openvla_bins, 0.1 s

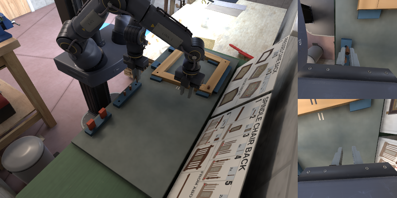R 163 -24 854, 0 67 74, 84 40 -37, 26. L -59 -109 951, 0 68 74, 84 40 -37, 12. Base. Camera 719, 0 -67 -74

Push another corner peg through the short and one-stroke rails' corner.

128 128 128 128 128 128 59 144 122 130 128 128 128 0 128 128 128
